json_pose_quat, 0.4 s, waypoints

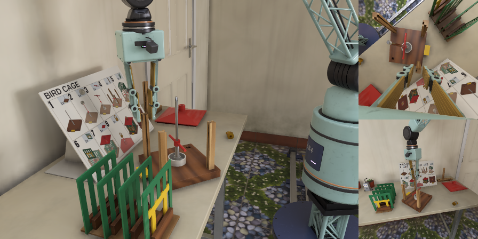R 829 218 182, 0 -1 -100, 93 36 -1, 33. Base. Camera 767 1031 475, -5 -93 -37, -100 6 -1
{"arm": {"position": [0.829, 0.218, 0.182], "rotation": [0.001, 0.564, 0.826, -0.004], "gripper": 0.033}, "base": [0.000, 0.000, 0.000]}

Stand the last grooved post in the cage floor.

{"arm": {"position": [0.831, 0.184, 0.244], "rotation": [-0.002, 0.592, 0.806, -0.005]}}
